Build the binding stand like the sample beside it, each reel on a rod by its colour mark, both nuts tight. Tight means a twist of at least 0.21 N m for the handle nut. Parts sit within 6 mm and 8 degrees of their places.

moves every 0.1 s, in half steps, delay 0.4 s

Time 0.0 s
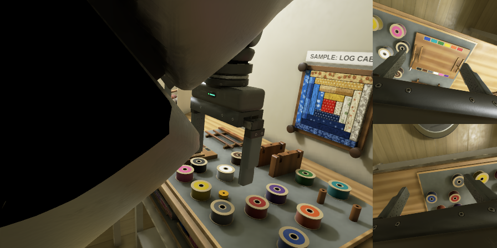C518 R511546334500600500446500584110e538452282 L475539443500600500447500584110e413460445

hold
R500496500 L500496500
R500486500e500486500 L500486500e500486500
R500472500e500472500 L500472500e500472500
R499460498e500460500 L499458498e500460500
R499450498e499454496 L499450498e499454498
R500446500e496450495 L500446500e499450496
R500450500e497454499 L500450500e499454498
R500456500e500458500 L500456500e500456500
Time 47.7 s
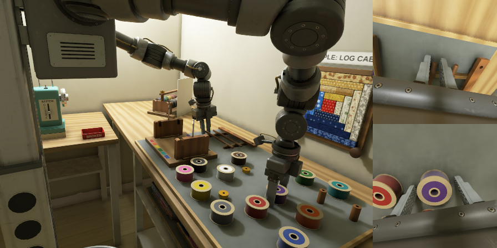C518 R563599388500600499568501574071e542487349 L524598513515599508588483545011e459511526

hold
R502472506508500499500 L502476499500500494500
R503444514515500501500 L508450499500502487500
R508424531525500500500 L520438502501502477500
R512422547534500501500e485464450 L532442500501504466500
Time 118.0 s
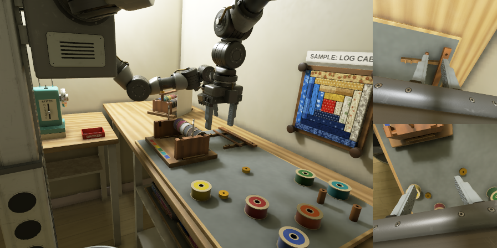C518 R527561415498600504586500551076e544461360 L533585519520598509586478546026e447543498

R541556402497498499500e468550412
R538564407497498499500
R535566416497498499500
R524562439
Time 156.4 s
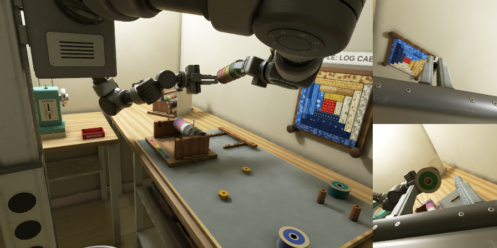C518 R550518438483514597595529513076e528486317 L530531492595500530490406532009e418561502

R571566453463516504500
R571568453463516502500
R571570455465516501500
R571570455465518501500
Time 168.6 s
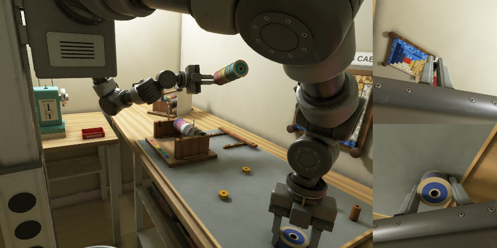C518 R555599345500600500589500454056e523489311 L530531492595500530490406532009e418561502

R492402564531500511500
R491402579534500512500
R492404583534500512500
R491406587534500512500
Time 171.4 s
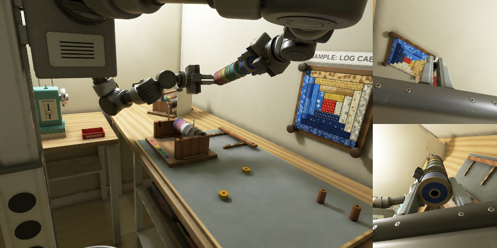C518 R544512438472532591574567500056e530482318 L530531492595500530490406532009e418561502

R495502510
R496500501
hold
hold
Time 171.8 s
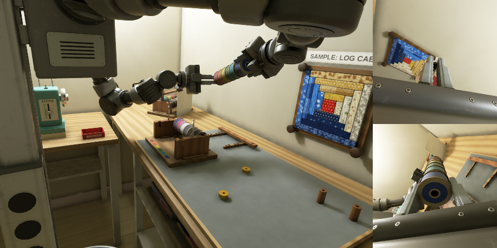C518 R543514444472532591574567500056e532484323 L530531493595500530490406532009e418561502

hold
R500500500500498500500
R499500503
R492506520
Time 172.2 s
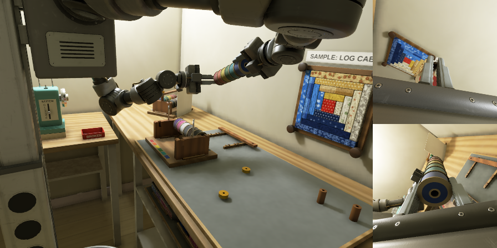C518 R542514445472532591574567500056e532484323 L530531492595500530490406532009e418561502

R487512538
R487514542
R490510533
R493506517
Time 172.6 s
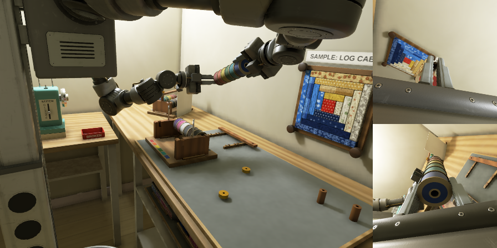C518 R542515446471532590574567500056e533484325 L530531492595500530490406532009e418561502

R497502503500500500520
hold
hold
hold
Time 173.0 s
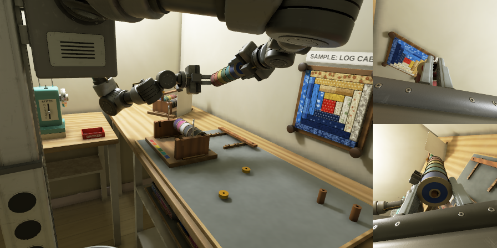C518 R540517453471532590574567500056e536487330 L530531493595500530490406532009e418561502

hold
R498498501
hold
hold
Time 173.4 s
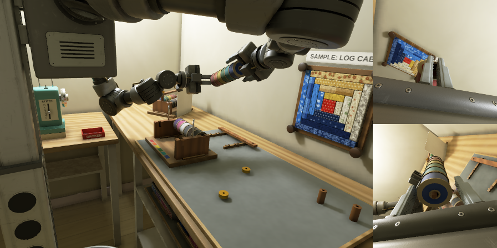C518 R540517452471532590574567500076e536487330 L530531492595500530490406532009e418561502

hold
R506492475497500497500
R508488449492500494500
R495490434483498487500
R476500434475494481500 L494496496
R461506441471492476500 L479496488506508500500
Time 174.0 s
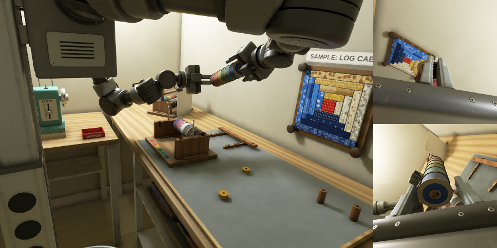C518 R540517452471532590574567500076e535486329 L530531492595500530490406532009e418561502

R455512448469492477500e490460476 L458498476514514504500
R447514457467492477500 L438514466523520505500e447508543
R442514460468490479500 L429530458527524504500
R437516470468490479500 L429544458528524503500
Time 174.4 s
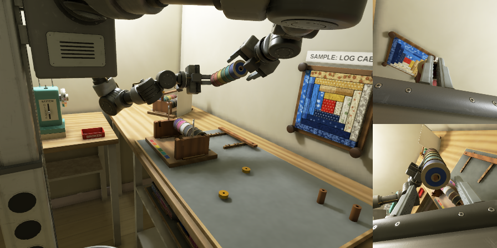C518 R539516441473543586579561495076e532481322 L530531492595500530490406532009e417561502

R437522483468488479500 L436554460526524502500
R441524501466488480500 L457548472520520502500
R444524517466488480500 L475540483513514502500
R454524532466488482500 L492522494506506500500
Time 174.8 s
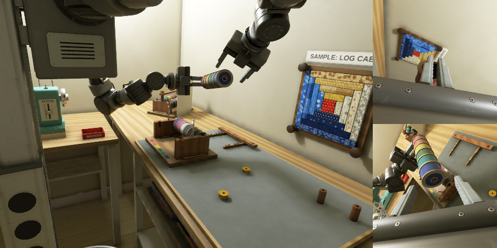C518 R529518431477565573589545488076e530473319 L519533486599500517496402519009e408563510

R461524541466486482500 L497510499
R467524547467486484500
R473522551467486484500e518450667
R478522554466486486500e501440664
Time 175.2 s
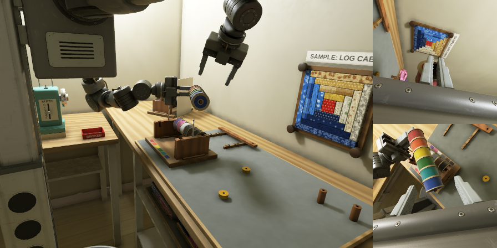C518 R517523430483582554595528486076e537467332 L509543479600500503500400503009e396562518

R482522554466486486500e484436659
R486522553466486486500e469440652
R491524547468486487500e461452640
R495522535475488489500e466472604
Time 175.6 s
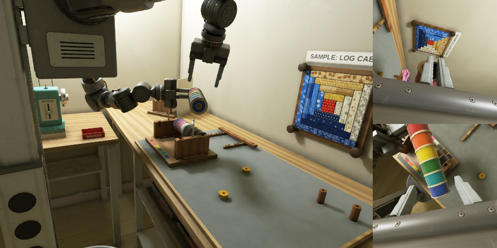C518 R510528439490594532599514491076e544458363 L509544479600500502500400502009e395562519

R499518522483492493500e473484570
R500512506e484494535
R500504500
R499500498500500500500
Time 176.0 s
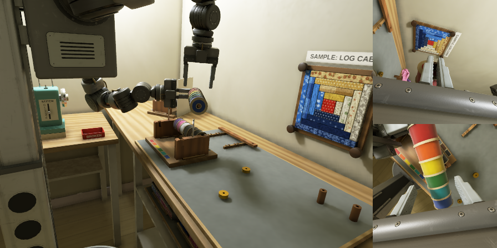C518 R507533450497600508600503499076e538446394 L509544479600500503500400502009e395562518

hold
hold
R500530500
R501558497502500499500
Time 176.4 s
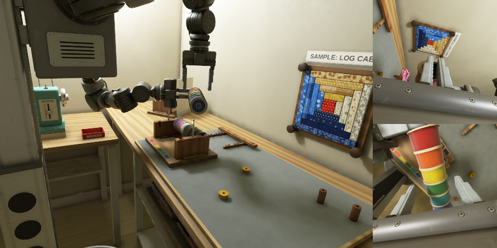C518 R507536453500600500600500502076e535444403 L509544479600500502500400502009e395562519

R501566497
R502552499
R500530500
hold
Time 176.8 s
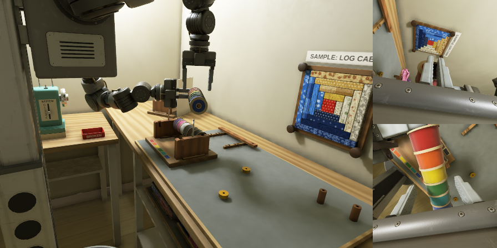C518 R507539453500600500600500503076e536448404 L509544479600500502500400502009e395562519

R497500499
R499500498500500500460
R500500500500500500460
R500500500500500500460
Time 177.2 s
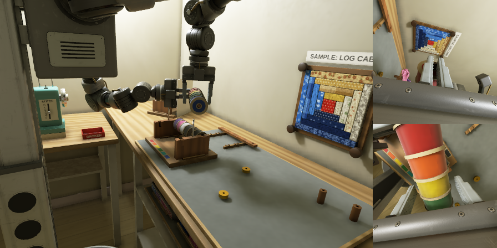C518 R507548452500600500600500503076e537454406 L509544479600500502500400502009e395562519

R498500501500500500460
R498500501500500500490
R500500500500500500490
R500500500500500500490
